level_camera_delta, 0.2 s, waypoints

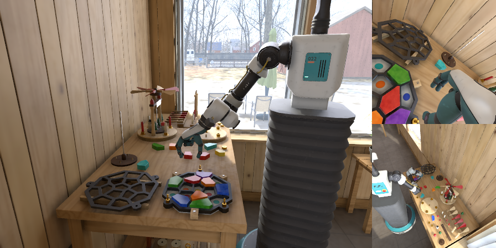R 16 398 884, 0 100 0, -98 0 19, 55, tips 15 12 124, 24 82 126, 6 82 125, -10 40 66, -21 39 60. Base. Camera 489, 0 29 96, 100 0 0

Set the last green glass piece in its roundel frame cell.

R486501519500517500501t500500500m500500500r500501499l500500500 B500500500
